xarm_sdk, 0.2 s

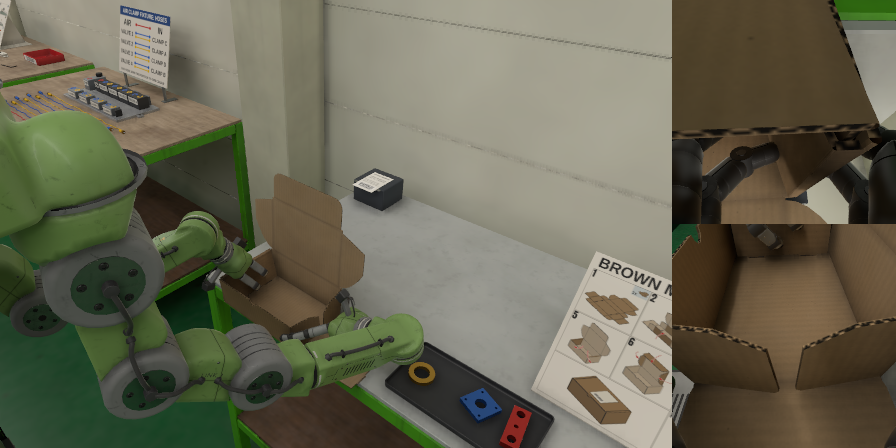R 503 -98 829, 1 91 -42, 100 -1 0, 126, tips 18 -91 135, 18 92 134, -18 92 135, -18 -91 136. L 512 123 839, 58 8 -81, -3 100 8, 19, tips 19 18 144, 18 -17 142, -18 -10 141, -18 19 144. Base. Camera -73 -672 1614, 63 56 -54, 67 -75 0
right.set_servo_cartesian([503.0, -98.5, 829.1, -179.9, -65.2, 89.3])
right.set_gripper_position(850)
right.move_thumb(18.2, -90.8, 135.3)
right.move_index(18.4, 92.3, 134.5)
right.move_middle(-18.4, 91.5, 135.4)
right.move_ring(-18.4, -91.2, 135.7)
left.set_servo_cartesian([512.2, 122.7, 838.7, 174.4, 35.2, 178.5])
left.set_gripper_position(127)
left.move_thumb(18.7, 17.8, 144.1)
left.move_index(18.4, -17.0, 141.8)
left.move_middle(-18.4, -10.1, 140.9)
left.move_ring(-18.4, 18.6, 144.5)
base.move(0.0, 0.0, 0.0)

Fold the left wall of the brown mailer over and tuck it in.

right.set_servo_cartesian([504.8, -98.2, 828.6, -179.7, -65.2, 89.3])
right.move_thumb(18.1, -90.6, 135.4)
right.move_index(18.4, 91.0, 135.3)
right.move_middle(-18.4, 92.0, 134.8)
left.set_servo_cartesian([509.7, 124.3, 819.3, 173.0, 33.7, 177.1])
left.set_gripper_position(0)
left.move_thumb(17.9, -1.9, 134.9)
left.move_index(18.4, 9.4, 129.5)
left.move_middle(-18.4, 12.7, 129.4)
left.move_ring(-18.4, -14.2, 127.2)
base.move(0.1, -0.1, 0.0)
